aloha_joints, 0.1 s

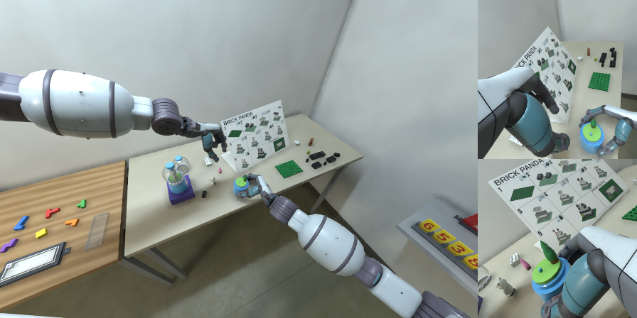R joints 30 37 -48 111 3 -30 107, 618 11 35, 23 83 -50, 96 -26 0, 72, tips 22 10 153, 30 101 155, 6 104 155. L joints 127 53 -127 118 73 -28 59, 630 106 246, -13 -31 -94, -92 39 0, 25, tips 22 -27 153, 22 -89 154, 9 -54 93. Torso joints 532. Head 3 45. Camera 155 3 691, 71 4 -71, 5 -100 0
[2.211, 0.925, -2.217, 2.066, 1.279, -0.486, 1.021, 0.21, 0.022, -0.027, 0.153, 0.022, -0.089, 0.154, 0.009, -0.054, 0.093, 0.516, 0.654, -0.844, 1.940, 0.046, -0.521, 1.863, 0.60, 0.022, 0.010, 0.153, 0.030, 0.101, 0.155, 0.006, 0.104, 0.155, 0.532, 0.051, 0.786]

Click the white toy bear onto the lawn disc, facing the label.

[2.130, 0.951, -2.146, 1.982, 1.552, -0.499, 0.548, 0.21, 0.022, -0.027, 0.153, 0.023, -0.089, 0.154, 0.009, -0.054, 0.093, 0.518, 0.654, -0.844, 1.939, 0.048, -0.521, 1.863, 0.48, 0.024, 0.035, 0.151, 0.030, 0.085, 0.153, 0.006, 0.095, 0.154, 0.531, 0.050, 0.786]
